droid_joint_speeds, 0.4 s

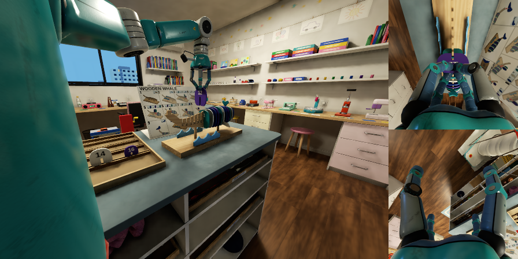R joints 123 68 -89 111 -54 90 156, 372 -196 1179, 0 0 -100, 0 100 0, 126, tips 0 -73 123, 72 0 123, 0 72 123, -72 0 123. L joints 79 72 -56 58 -92 106 141, 527 525 1094, 0 0 -100, -74 67 0, 6, tips 0 9 122, 9 0 122, 0 -10 122, -10 0 123. Torso joints 451. Base. Head 52 17. Camera 135 73 1089, 59 75 -30, 78 -62 0

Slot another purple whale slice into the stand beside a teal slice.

[0.00, 0.00, 0.00, 0.00, 0.00, 0.00, 0.00, 0.00, 0.000, 0.000, 0.000, 0.000, 0.000, 0.000, 0.000, 0.000, 0.000, 0.000, 0.000, 0.000, -0.20, 0.03, 0.00, 0.15, 0.02, -0.19, 0.05, 1.00, 0.000, 0.000, 0.000, 0.000, 0.000, 0.000, 0.000, 0.000, 0.000, 0.000, 0.000, 0.000, 0.000, 0.000, 0.000, 0.000, 0.00, 0.00]
